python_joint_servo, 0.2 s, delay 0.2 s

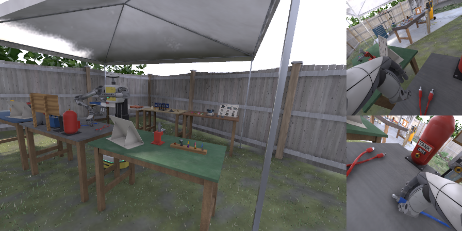R joints 59 32 -85 103 -155 60 -94, 507 25 16, -5 13 -99, 96 28 -2, 13, tips 16 35 134, 25 63 135, 7 64 134, -11 44 69. L joints 62 64 -64 123 -133 104 -49, 538 270 222, 17 -10 -98, -50 -86 0, 28, tips 15 -29 134, 25 -73 135, 7 -73 135, -11 -43 71. Torso joints 835. Base. Camera 1855 1883 586, -90 -40 -19, -41 91 4
right.servo_j([1.034, 0.558, -1.480, 1.790, -2.699, 1.053, -1.643])
right.gripper.move(0.013)
right.move_thumb(0.016, 0.035, 0.134)
right.move_index(0.025, 0.063, 0.135)
right.move_middle(0.007, 0.064, 0.134)
right.move_ring(-0.011, 0.044, 0.069)
left.servo_j([1.084, 1.122, -1.125, 2.155, -2.325, 1.812, -0.851])
left.gripper.move(0.028)
left.move_thumb(0.015, -0.029, 0.134)
left.move_index(0.025, -0.073, 0.135)
left.move_middle(0.007, -0.073, 0.135)
left.move_ring(-0.011, -0.043, 0.071)
torso.move(0.835)
base.move(0.000, 0.000, 0.000)

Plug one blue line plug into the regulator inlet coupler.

right.servo_j([1.075, 0.638, -1.418, 1.900, -2.657, 1.142, -1.578])
right.gripper.move(0.000)
right.move_thumb(0.018, 0.061, 0.124)
right.move_index(0.023, 0.050, 0.130)
right.move_middle(0.006, 0.052, 0.129)
right.move_ring(-0.011, 0.044, 0.064)
left.servo_j([1.085, 1.122, -1.125, 2.156, -2.325, 1.813, -0.850])
left.move_thumb(0.015, -0.028, 0.134)
left.move_index(0.026, -0.074, 0.136)
